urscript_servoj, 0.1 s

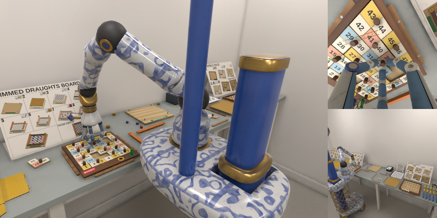R joints -59 49 -40 106 44 43 65, 459 215 42, 0 -2 -100, 34 -94 2, 22, tips 0 -19 146, 17 10 146, -16 10 146. Torso joints 552. Base. Camera -388 562 542, 68 -64 -36, -67 -74 3
servoj([-1.0370, 0.8533, -0.7041, 1.8449, 0.7602, 0.7515, 1.1367])
rq_move(215)
set_thumb([0.000, -0.019, 0.146])
set_index([0.017, 0.010, 0.146])
set_middle([-0.016, 0.010, 0.146])
set_torso([0.552])
set_base([0.000, 0.000, 0.0000])

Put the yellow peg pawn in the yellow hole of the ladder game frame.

servoj([-1.0508, 0.7881, -0.7551, 1.9065, 0.7390, 0.7680, 1.1001])
rq_move(208)
set_thumb([0.000, -0.021, 0.147])
set_index([0.019, 0.010, 0.147])
set_middle([-0.017, 0.011, 0.147])
set_torso([0.553])
set_base([0.000, 0.000, -0.0001])
